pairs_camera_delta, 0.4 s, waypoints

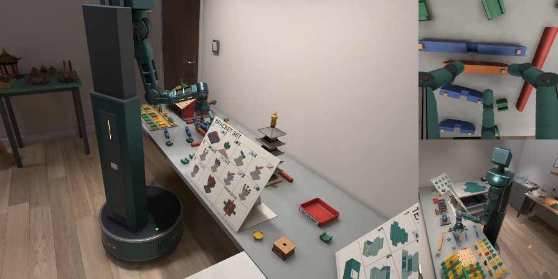R -41 -89 1625, 1 90 44, 8 43 -90, 65, tips 0 -52 153, 38 22 153, -23 13 154. Base. Camera 729, 5 -89 -45

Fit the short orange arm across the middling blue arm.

position x=+0 y=+0 z=+0 grip=-2 thumb thumb_x=+0 thumb_y=-4 thumb_z=-1 index index_x=+0 index_y=+1 index_z=+0 middle middle_x=+7 middle_y=-4 middle_z=-1
